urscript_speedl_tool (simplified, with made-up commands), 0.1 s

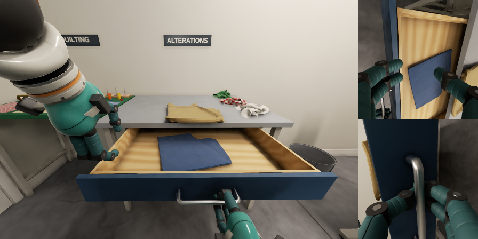R 112 322 214, 0 35 94, 0 94 -35, 0, tips 0 -3 143, 12 1 144, -12 1 144. L -155 150 238, 0 85 52, 0 -52 85, 45, tips 0 32 146, 12 -31 146, -12 -30 147. Base. Head 0 23. Camera 1001, 0 39 92, 100 0 0

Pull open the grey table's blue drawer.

right: speedl(in_tool([-0.007, 0.029, -0.076, 0.00, 0.00, 0.00]), a=5)
right: rq_move(255)
right: set_thumb([0.000, 0.000, 0.000])
right: set_index([0.000, 0.000, 0.000])
right: set_middle([0.000, 0.000, 0.000])
left: speedl(in_tool([0.000, 0.000, 0.000, 0.00, 0.00, 0.00]), a=5)
left: rq_move(163)
left: set_thumb([0.000, 0.000, 0.000])
left: set_index([0.000, 0.000, 0.000])
left: set_middle([0.000, 0.000, 0.000])
set_base([0.000, 0.000, 0.00])
set_head([0.00, 0.00])
